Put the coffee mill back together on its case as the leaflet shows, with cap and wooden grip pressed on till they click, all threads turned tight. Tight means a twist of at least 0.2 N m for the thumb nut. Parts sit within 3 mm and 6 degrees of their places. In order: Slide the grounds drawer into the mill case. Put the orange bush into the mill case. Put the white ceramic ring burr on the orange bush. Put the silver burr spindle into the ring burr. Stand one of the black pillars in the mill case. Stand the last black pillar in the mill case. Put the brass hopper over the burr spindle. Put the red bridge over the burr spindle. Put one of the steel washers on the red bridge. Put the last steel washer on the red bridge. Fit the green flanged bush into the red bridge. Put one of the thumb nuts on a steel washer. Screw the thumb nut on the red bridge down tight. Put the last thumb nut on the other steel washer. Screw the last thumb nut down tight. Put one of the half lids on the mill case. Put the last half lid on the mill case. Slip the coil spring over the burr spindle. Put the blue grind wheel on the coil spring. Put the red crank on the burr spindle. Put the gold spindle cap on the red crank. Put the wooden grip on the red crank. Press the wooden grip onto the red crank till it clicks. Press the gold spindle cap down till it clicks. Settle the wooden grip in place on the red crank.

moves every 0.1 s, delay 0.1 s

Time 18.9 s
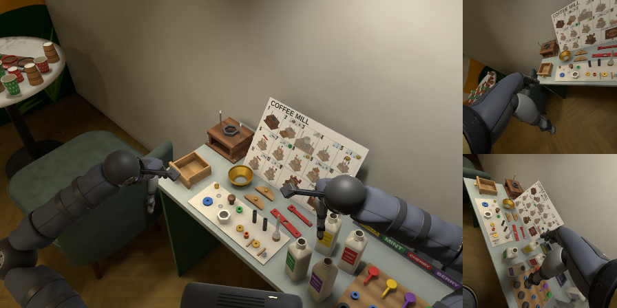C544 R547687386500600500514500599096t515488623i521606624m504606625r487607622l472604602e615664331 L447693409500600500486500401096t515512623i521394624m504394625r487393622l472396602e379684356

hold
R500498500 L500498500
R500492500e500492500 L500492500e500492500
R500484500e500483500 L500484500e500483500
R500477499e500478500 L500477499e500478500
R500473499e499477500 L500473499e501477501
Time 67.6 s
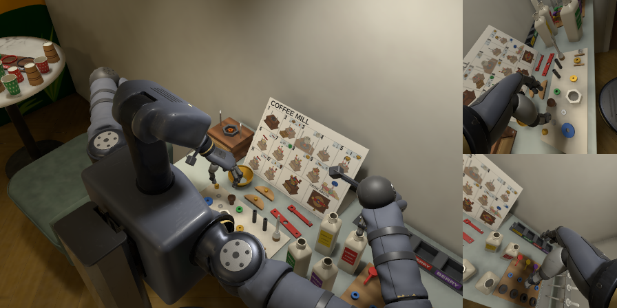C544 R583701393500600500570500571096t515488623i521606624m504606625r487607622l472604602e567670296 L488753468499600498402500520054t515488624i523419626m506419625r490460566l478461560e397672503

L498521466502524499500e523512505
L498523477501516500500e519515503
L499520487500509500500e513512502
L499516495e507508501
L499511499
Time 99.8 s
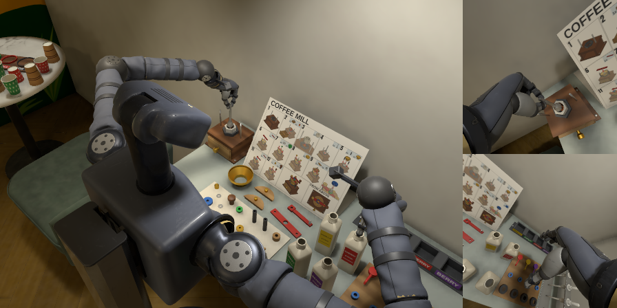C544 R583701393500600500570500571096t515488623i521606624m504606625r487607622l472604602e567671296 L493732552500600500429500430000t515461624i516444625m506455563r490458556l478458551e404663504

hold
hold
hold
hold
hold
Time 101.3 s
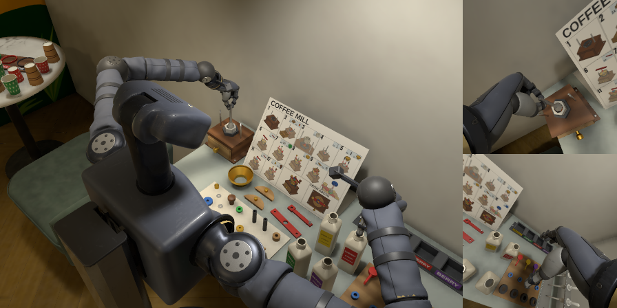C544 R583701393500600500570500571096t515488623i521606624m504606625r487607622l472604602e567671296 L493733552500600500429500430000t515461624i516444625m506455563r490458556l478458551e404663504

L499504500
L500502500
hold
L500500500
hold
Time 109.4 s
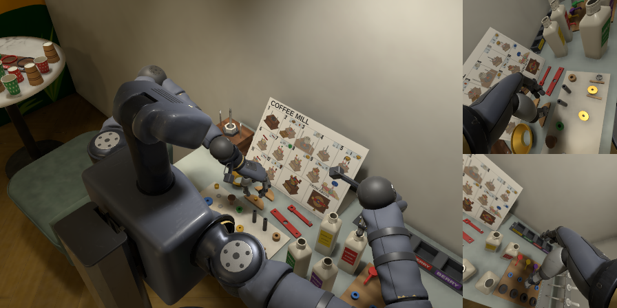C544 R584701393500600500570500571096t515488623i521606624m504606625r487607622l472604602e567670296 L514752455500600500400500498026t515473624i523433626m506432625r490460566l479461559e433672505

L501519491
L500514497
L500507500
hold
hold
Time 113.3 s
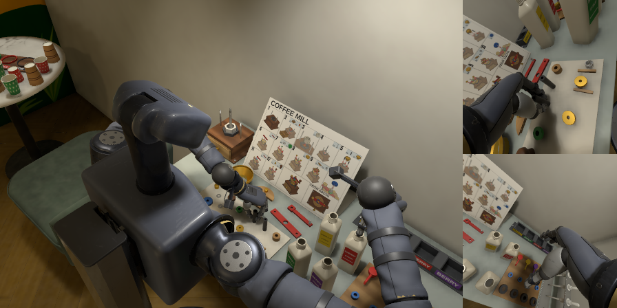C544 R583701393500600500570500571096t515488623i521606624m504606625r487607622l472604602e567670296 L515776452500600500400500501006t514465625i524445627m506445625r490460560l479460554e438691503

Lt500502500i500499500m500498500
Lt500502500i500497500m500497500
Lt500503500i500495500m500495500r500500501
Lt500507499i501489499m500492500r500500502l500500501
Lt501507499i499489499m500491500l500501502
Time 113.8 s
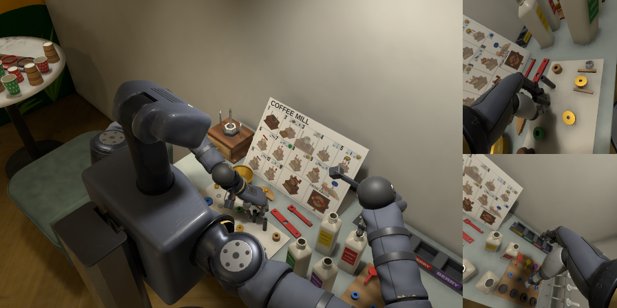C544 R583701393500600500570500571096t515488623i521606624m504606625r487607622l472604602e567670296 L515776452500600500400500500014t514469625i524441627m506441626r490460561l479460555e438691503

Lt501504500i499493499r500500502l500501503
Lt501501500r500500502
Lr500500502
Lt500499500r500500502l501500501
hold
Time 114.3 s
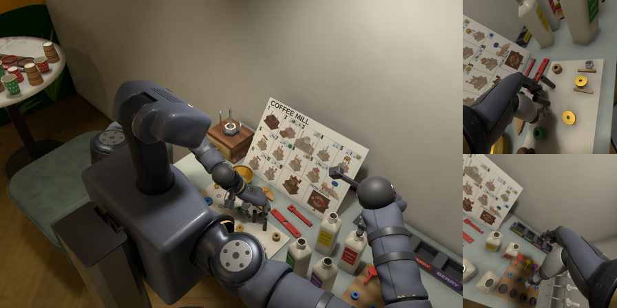C544 R583701393500600500570500571096t515488623i521606624m504606625r487607622l472604602e567670296 L515776452500600500400500500027t515474624i523432626m506433626r490460565l478461558e438691503

L500499500l500500501
L500497500l500500501
L500493500i500501500
L500488500
L499482500
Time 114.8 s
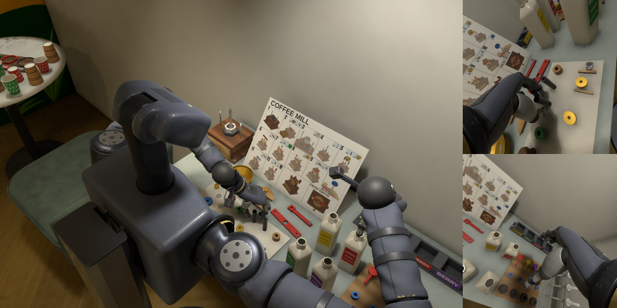C544 R583701393500600500570500571096t515488623i521606624m504606625r487607622l472604602e567670296 L515774452500600500400500501026t515474624i523433626m506433626r490460566l479461560e438690503

L499478500
L500477500e501479503
L500478500e501481502
L500482499
L500487500
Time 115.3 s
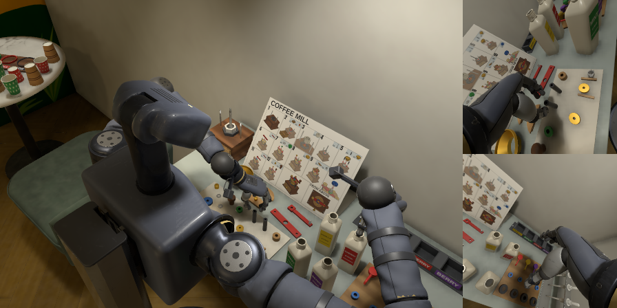C544 R583701393500600500570500571096t515488623i521606624m504606625r487607622l472604602e567670296 L515763452501600500400501501026t515474624i523433626m506433626r490460566l479461560e437682504

L500493501
hold
L500499500
hold
hold
L500495500
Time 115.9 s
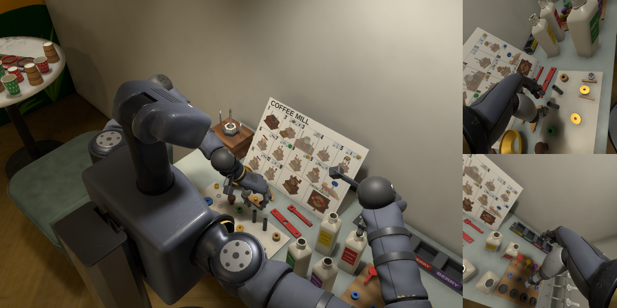C544 R583701393500600500570500571096t515488623i521606624m504606625r487607622l472604602e567670296 L515760452500600500400500500026t515474624i523433626m506433626r490460566l479461560e437679505

L500492500
L500498500
L499506499
L499507500
hold
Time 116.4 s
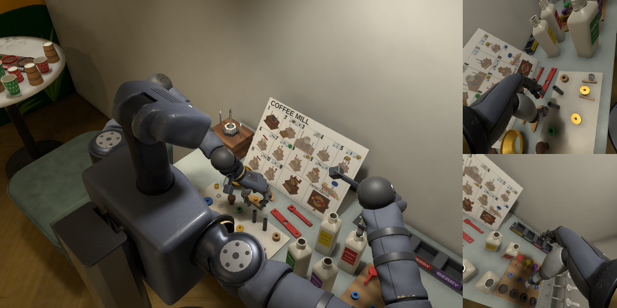C544 R583701393500600500570500571096t515488623i521606624m504606625r487607622l472604602e567670296 L514759452500600500400500500026t515474624i523433626m506433626r490460566l479461560e437679505

hold
hold
hold
L500503499
L500508499
L500515499
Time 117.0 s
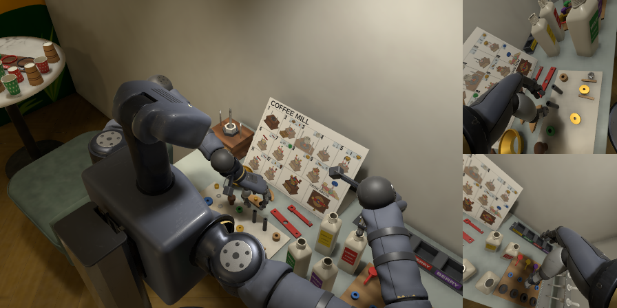C544 R583701393500600500570500571096t515488623i521606624m504606625r487607622l472604602e567670296 L514761452500600500400500501026t515474624i523433626m506433626r490460566l479461560e437680505

L500520500
L499523499e505513497
L499523500e504513497
L500520500e502514497
L500516500e499513498
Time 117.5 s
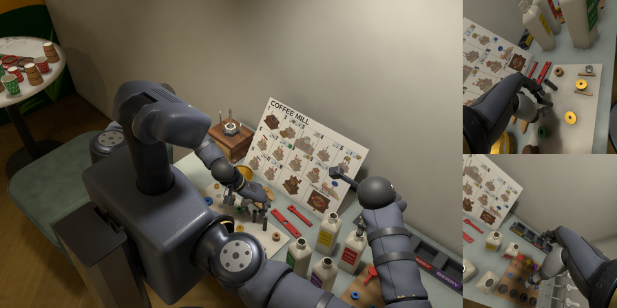C544 R583701393500600500570500571096t515488623i521606624m504606625r487607622l472604602e567671296 L514772452500600500400500501026t515474624i523433626m506433626r490460566l479461560e438687503

L500510500
L500506500
hold
hold
hold
Lt500495500i500505500m500505500
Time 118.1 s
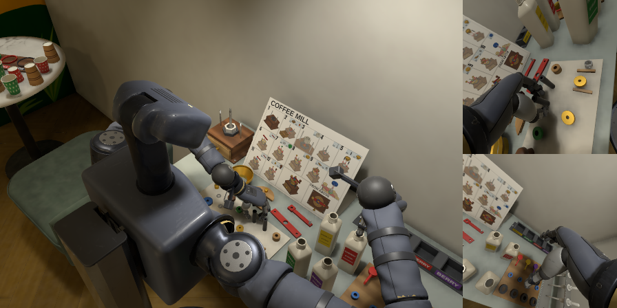C544 R583701393500600500570500571096t515488623i521606624m504606625r487607622l472604602e567670296 L515776451500600500400500501026t515474624i523433626m506433626r490460566l479461560e438691503

hold
Lt500495500i500506500m500505500
Lt500495500i500506500m500506500
Lt500495500i500506500m500505500
Lt500495500i500506500m500506500
Lt500497500i500506500m500506500
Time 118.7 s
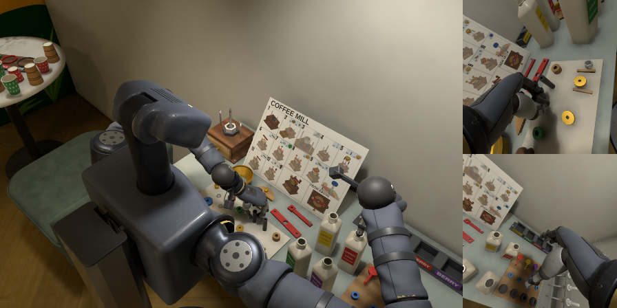C544 R583701393500600500570500571096t515488623i521606624m504606625r487607622l472604602e567670296 L514776451500600500400500501010t515466625i524442626m506441626r490460566l479461560e438691503

Lt500499499i500502499m500501499
Lt501493498i499503498m500502498l500500499
Lt501488496i499504498m500503497r500500498l500500497
Lt502486496i499506498m500505498r500500497l501500497
hold
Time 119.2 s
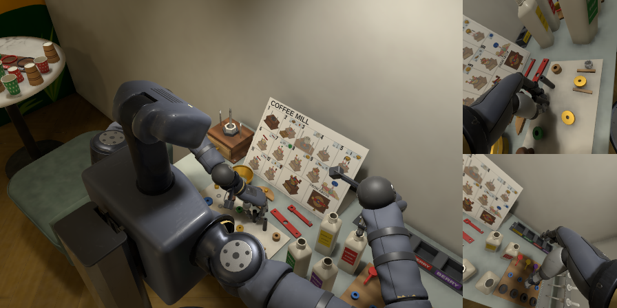C544 R583701393500600500570500571096t515488623i521606624m504606625r487607622l472604602e567670296 L514776451500600500400500501006t515465624i524444626m506444625r490460565l479461559e438691503

Lt501489497m500505498r500500497l501499498
Lr500500497l500500498
Ll500500498
Lr500500497l500500498
hold
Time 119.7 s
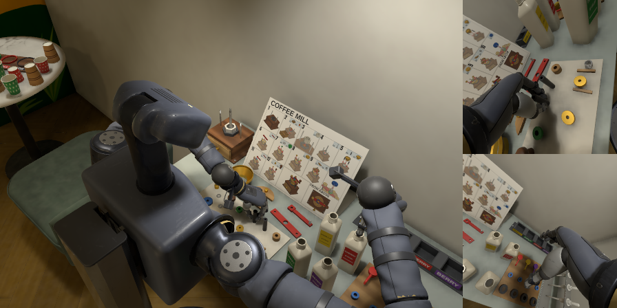C544 R583701393500600500570500571096t515488623i521606624m504606625r487607622l472604602e567670296 L514776451500600500400500501006t515464624i525444626m506443625r491460560l479460554e438691503

L500498500r500499497l500499498
L500495500
L499490500
L499484501r499499499l500499499
L498476507500498501500
L496469517500495501500
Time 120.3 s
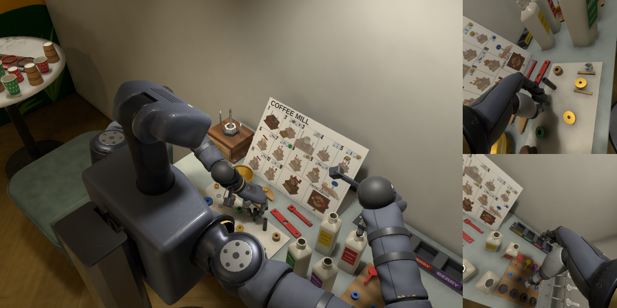C544 R583701393500600500570500571096t515488623i521606624m504606625r487607622l472604602e567670296 L514772452500600500400500500005t515464624i525444626m506443625r490459557l479459552e437688503

L492467528500491500500r500499499l500499499e477473507
L489468537500487500500e470472507
L488470543500485500500e467475505
L488473546500484500500e466479502
L487475547500484500500e466483500
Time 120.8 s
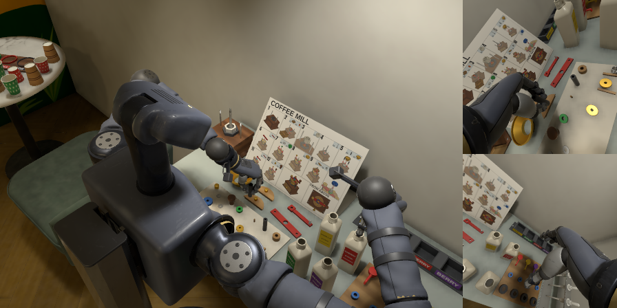C544 R583701393500600500570500571096t515488623i521606624m504606625r487607622l472604602e567671296 L510755467500600500402500482005t515464624i525444626m506443625r490458556l478458551e425675506

L487476547500484501500e468483499
L487477548500484500500e471486497
L487478548500484500500
L487479549500483500500
L487479549501483500500
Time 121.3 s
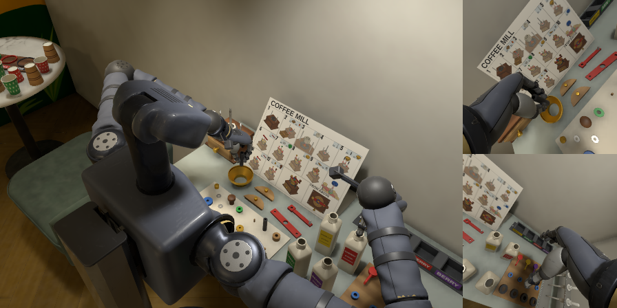C544 R583701393500600500570500571096t515488623i521606624m504606625r487607622l472604602e567670296 L503742493500600500411500454005t515464624i525444626m506443625r490458556l478458551e408667505

L487480549501483501500
L487481549500483501500e487491496
L487482550500483500500
L486483550501483500500
L486484550501483500500
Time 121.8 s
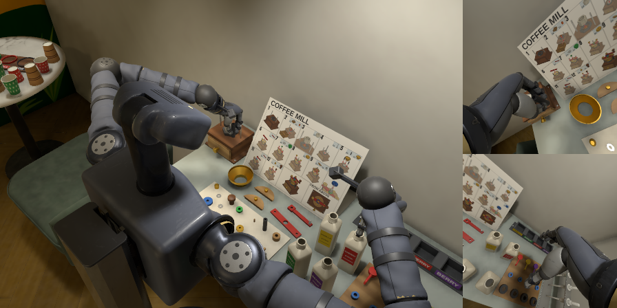C544 R583701393500600500570500571096t515488623i521606624m504606625r487607622l472604602e567671296 L495732519500600500430500428005t515464624i525444626m506443625r490458556l478458551e399664503

L486486551500483500500
L486488552500483500500t502489496i498507497r500499500e505495501
L487492552501482501500e510494502
L488498548501483501500e513498503
L488507542501485500500e512502503
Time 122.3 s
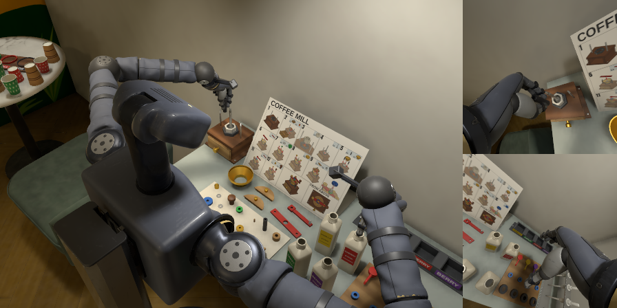C544 R583701393500600500570500571096t515488623i521606624m504606625r487607622l472604602e567670296 L487725547500600500457500410005t515464624i524444625m506444625r490457556l478458551e399662503

L491514533501489500500
L494521521501493500500
L497522510
L499518503500499500500
L500511501
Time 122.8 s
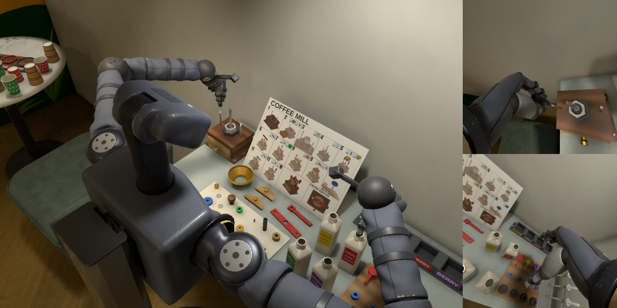C544 R583701393500600500570500571096t515488623i521606624m504606625r487607622l472604602e567670296 L483733562500600500473500404005t515464624i524444625m506444625r490457556l478458551e405665505

hold
hold
hold
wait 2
L500500499501500500500
L500500499502500500500
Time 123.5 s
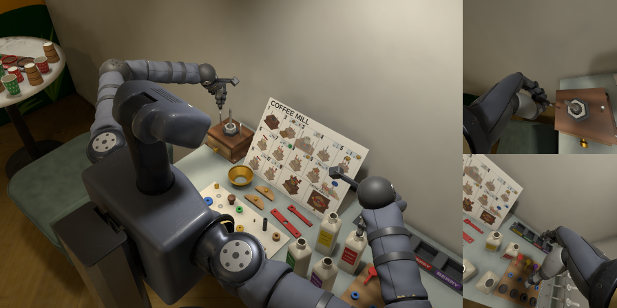C544 R583701393500600500570500571096t515488623i521606624m504606625r487607622l472604602e567670296 L483736562500600500474500404005t515464624i524444625m506444625r490457556l478458551e405666505

L500501498502500501500
hold
L500504499501500500500
L499505500
L499505500
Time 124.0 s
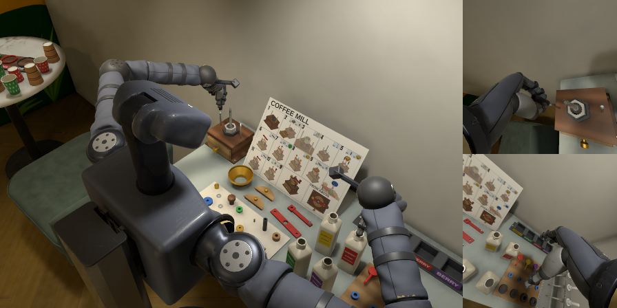C544 R583701393500600500570500571096t515488623i521606624m504606625r487607622l472604602e567670296 L483737562499600503474503404005t515464624i524444625m506444625r490457556l478458551e405666505

L500503500
hold
hold
L500500499
hold
L500501500
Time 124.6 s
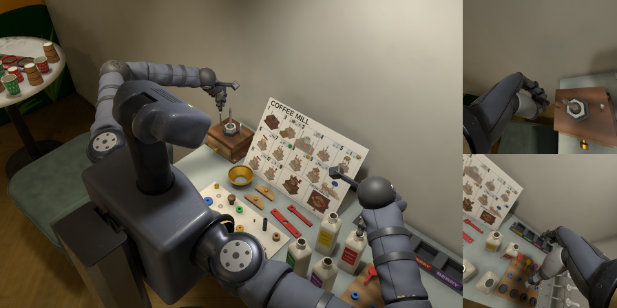C544 R583701393500600500570500571096t515488623i521606624m504606625r487607622l472604602e567670296 L483738562499600503474503404005t515464624i524444625m506444625r490457556l478458551e405667505

L500503500
L500506500
L500512500
L500517500
L500520500
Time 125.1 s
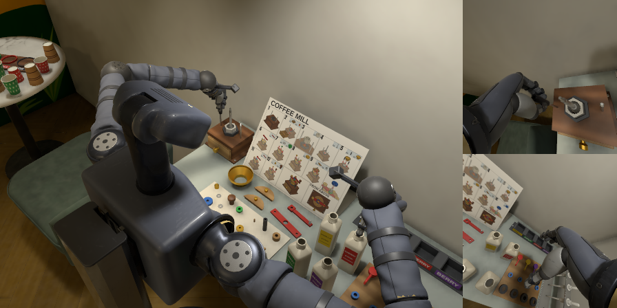C544 R583701393500600500570500571096t515488623i521606624m504606625r487607622l472604602e567670296 L483742562499600503474503404005t515464624i524444625m506444625r490457556l478458551e406668505

L500522500e506505501
L500522500
L500522500
L500519500
L500516500
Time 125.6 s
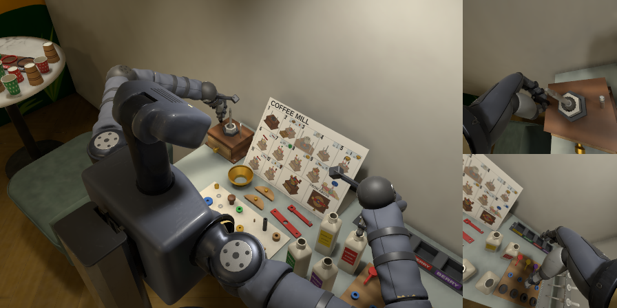C544 R583701393500600500570500571096t515488623i521606624m504606625r487607622l472604602e567670296 L483754562499600503474503404005t515464624i524444625m506444625r490457556l478458551e409672506

L500510500
L500505500
L500502500
hold
hold
Lt501494498i499503499m500503498
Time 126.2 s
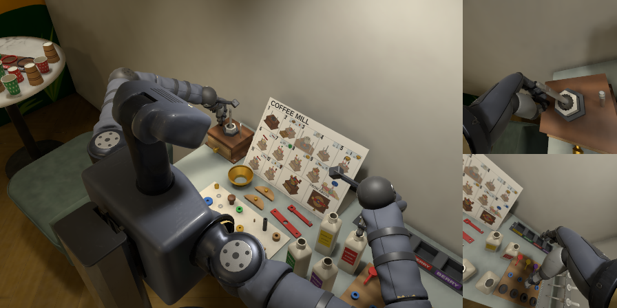C544 R583701393500600500570500571096t515488623i521606624m504606625r487607622l472604602e567670296 L483758562499600503474503404006t515465624i524444625m506444625r490457556l478458551e410674506

Lt500501500i500501500m500501500
Lt500501500i500498500m500498500
Lt500502500i500497500m500497500
Lt500503500i500496500m500496500
Lt500506500i500492500m500492500r500501502l500501501
Lt500504500r500502504l501502505
Lr500501503l500502503
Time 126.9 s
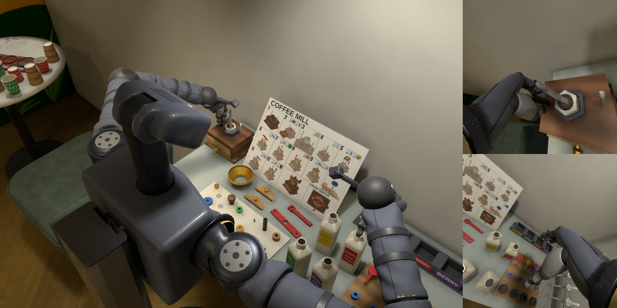C544 R583701393500600500570500571096t515488623i521606624m504606625r487607622l472604602e567670296 L483758562499600503474503404015t515469624i524439625m506439625r490457556l478458551e410674506

Lt500501500m500499500r500501506l501502506
Li499500500
Lr500501505l501501504
L500499500
L500495500l500500501
